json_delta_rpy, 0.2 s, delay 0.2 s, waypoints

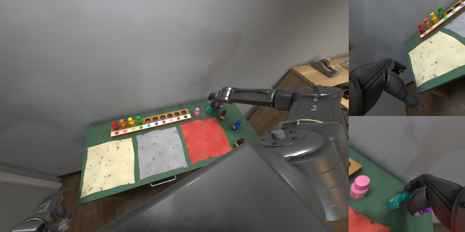R 469 -488 881, -1 0 -100, 93 -37 -1, 16, tips 13 24 104, 20 53 105, 6 54 105, -8 34 48, -18 34 44. L 300 301 938, 0 0 -100, -100 0 0, 81, tips 13 10 103, 18 -89 104, 3 -90 105, -11 -90 102, -24 -88 86. Base. Head -28 55. Camera 116 -35 1501, 51 -27 -82, -47 -88 0

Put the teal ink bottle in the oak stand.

{"right": {"position": {"x": 3.8, "y": 10.8, "z": 78.5}, "grip": 0.03, "thumb": {"thumb_x": 1.0, "thumb_y": 11.5, "thumb_z": -3.0}, "index": {"index_x": -1.0, "index_y": -6.5, "index_z": -2.1}, "middle": {"middle_x": -0.1, "middle_y": -3.9, "middle_z": -1.8}, "ring": {"ring_x": -0.1, "ring_y": 0.0, "ring_z": -0.2}, "little": {"little_x": 0.2, "little_y": 0.4, "little_z": -0.6}}, "left": {"position": {"x": -0.2, "y": 0.4, "z": -0.1}, "rotation": {"roll": 0.2, "pitch": 0.0, "yaw": 0.1}}, "base": {"forward": 0.3, "left": -0.6, "turn_left": 0.0}, "head": {"pan": -0.1, "tilt": 0.0}}
